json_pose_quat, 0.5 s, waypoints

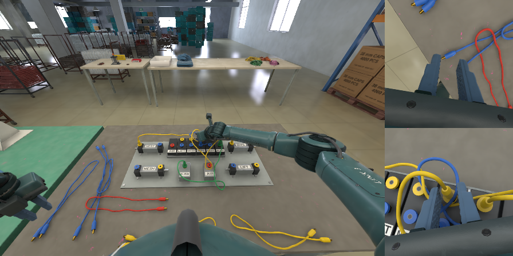R 653 -68 88, 64 28 -72, 41 -91 1, 24. L 269 450 152, -1 0 -100, 77 -64 -1, 24. Base. Head -2 39. Camera 115 -3 586, 78 -2 -63, -3 -100 0
{"right": {"position": [0.653, -0.068, 0.088], "rotation": [0.075, -0.907, -0.194, -0.366], "gripper": 0.024}, "left": {"position": [0.269, 0.450, 0.152], "rotation": [0.002, -0.905, -0.425, 0.002], "gripper": 0.024}, "base": [0.000, 0.000, 0.000], "head": [-0.029, 0.682]}

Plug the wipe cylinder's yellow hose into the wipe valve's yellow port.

{"right": {"position": [0.638, -0.072, 0.107], "rotation": [0.075, -0.907, -0.196, -0.365]}, "head": [-0.028, 0.682]}
